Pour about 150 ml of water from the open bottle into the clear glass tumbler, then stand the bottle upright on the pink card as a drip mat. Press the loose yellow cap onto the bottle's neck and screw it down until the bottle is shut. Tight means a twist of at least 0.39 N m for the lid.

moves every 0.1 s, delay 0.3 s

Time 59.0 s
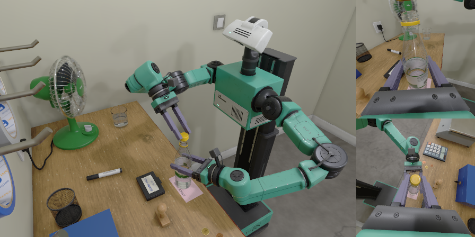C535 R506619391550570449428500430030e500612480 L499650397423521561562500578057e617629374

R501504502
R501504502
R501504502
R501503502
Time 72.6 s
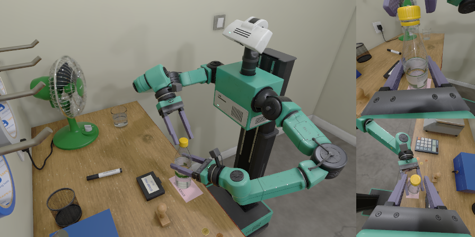C535 R505624391537571439414500448045e494616490 L499650397424521561562500578057e617629374

hold
R500499502500500500469
hold
hold
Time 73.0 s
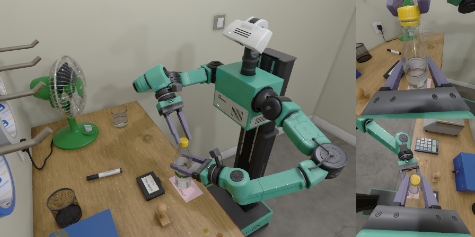C535 R505623391537571440415500448030e494616490 L499650397424521561562500578057e617629374

R501499502499502500500
R500500502500507500500
R500500502500511500500
R499500502500514500500
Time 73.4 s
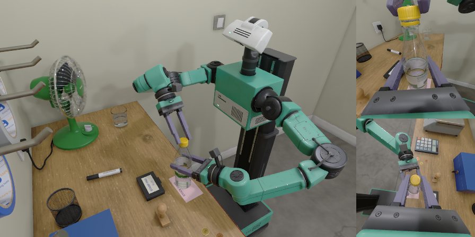C535 R505623391537571439414500448030e494616490 L499650397424521561562500578057e617629374

R499500501500516500500
R499500501500517500500
R499500501500518500500
R499500501500518500500
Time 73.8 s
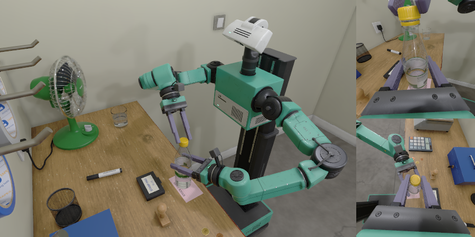C535 R505624391526570434407500464030e492617493 L499650397424521561562500578057e617629374

R499500502500518500500
R499500502500517500500
R499500501500517500500
R499500501500518500500
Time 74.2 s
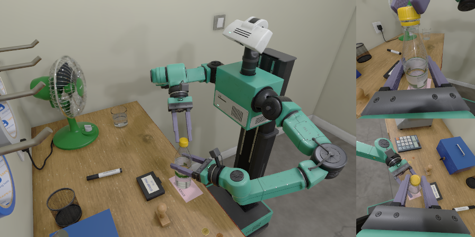C535 R505624391507570429400500490030e491615497 L499650397424521561562500578057e617629374

R499500501500518500500
R499499502500518500500
R500499502500518500500 L501499501500499500504
R500499501500519500500
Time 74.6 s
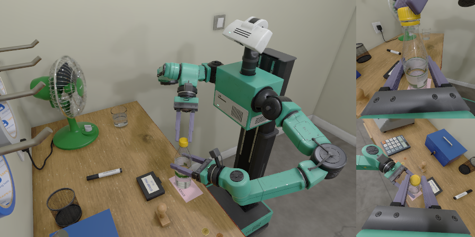C535 R504624391489570430401500516030e491610497 L499650397424521561563500578057e616629374

R499499501500519500500
R499500502499519500500
R499500502499519500500 L499499501
R499500502500518500500
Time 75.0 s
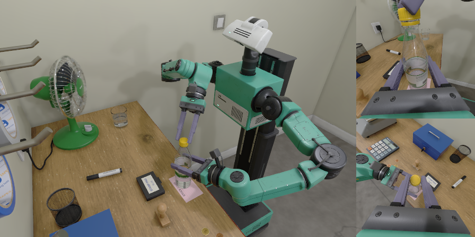C535 R504624391471571436409500541030e493604493 L500650397425521562564500577057e616629374

R500500502500516500500
R500500502500513500500
R499500502500511500500
R499500502500509499500
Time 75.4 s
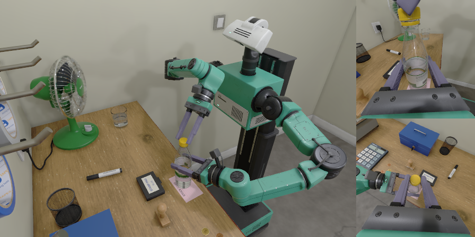C535 R504624391456570444421500562031e497600488 L500650397424521562563500577056e616629374

R500500502500506500500
R500500501500504500500
hold
hold
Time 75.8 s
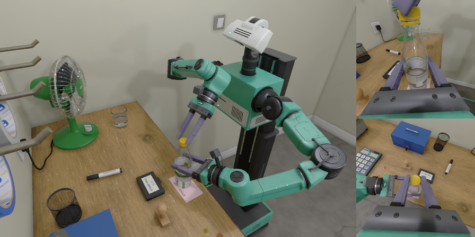C535 R503624392450571450430500571030e501598484 L500650397425521562564500577056e616629374

R500500502
R500499502500502500526 L499499501499498500524
hold
R500498501
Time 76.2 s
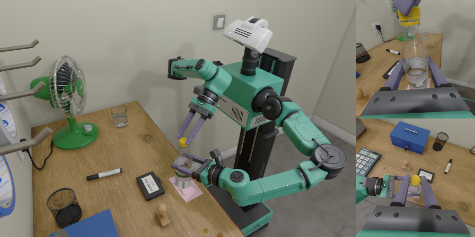C535 R503624392449571451430500572030e501597483 L500650397425521562564500577056e616629374

hold
R502494503 L501499501
R503488504
R502482508500499500500 L504498499
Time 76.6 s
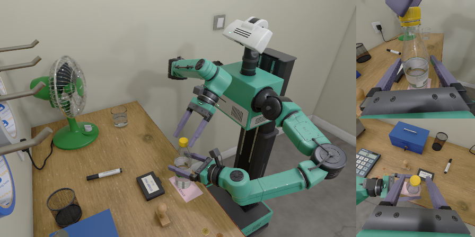C535 R503623391448571452431500573056e502597483 L499650397424521561563500578080e616629374

R501477513499498500500 L508497496
R499476522499496500500 L514496492
R496479532500494500500 L519495488
R493482536500493500500 L523493485
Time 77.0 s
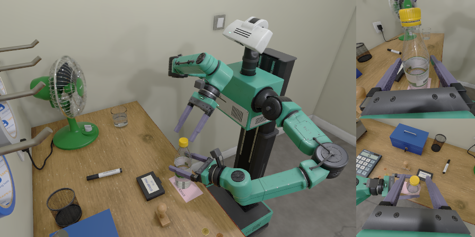C535 R504618393449571451431500572056e502595484 L500650396424521561562500578080e617628374

R493486533500494500500 L527491483
R494489527501495500500 L528492481
R496491520501496500500 L526492481
R499494513 L521493484
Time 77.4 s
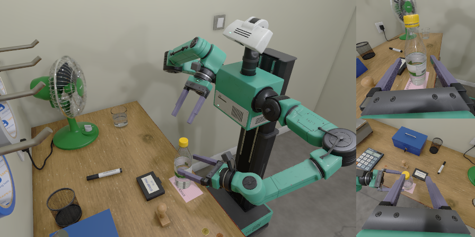C535 R502609406453570446425500566056e496593494 L509648390424522561562500578080e621615374

R500497506500499500500 L516495488
R500499503 L511497493
R500500502
hold
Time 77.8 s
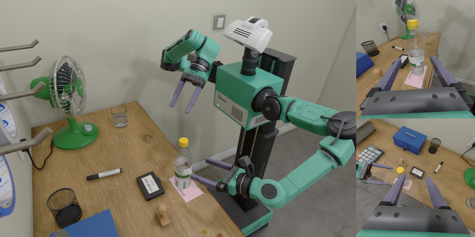C535 R501606413456570444422500562056e493594502 L518645382423521561562500578080e623602377

hold
hold
hold
hold
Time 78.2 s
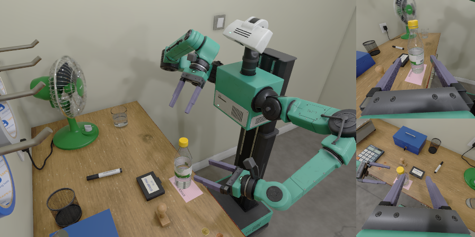C535 R500606413456570444421500562056e493594503 L520644380424521561562500578080e624600378

hold
hold
hold
hold
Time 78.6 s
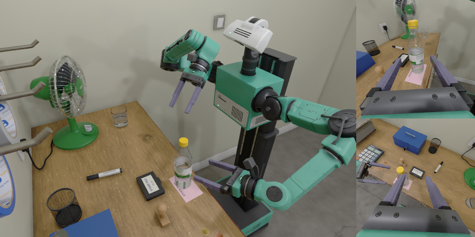C535 R501606413456570444422500562056e493594503 L520644380424521561562500578080e624601378

hold
hold
hold
hold
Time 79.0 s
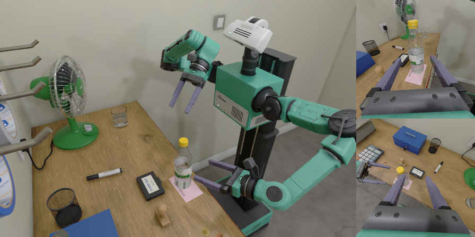C535 R501606413456570444422500562056e493594503 L520644380424521561562500578080e624601378

hold
hold
hold
hold
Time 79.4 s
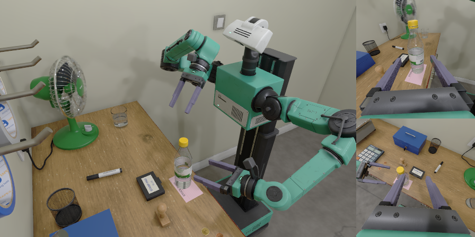C535 R501606413456570444422500562056e493594503 L520644380424521561562500578080e624601378

hold
hold
hold
hold
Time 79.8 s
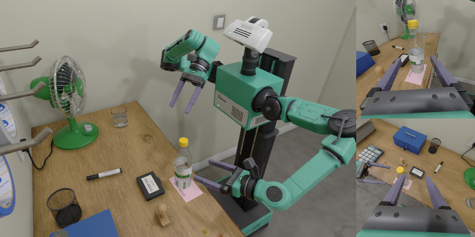C535 R501606413456570444422500562056e493594503 L520644380424521561562500578080e624601378

done
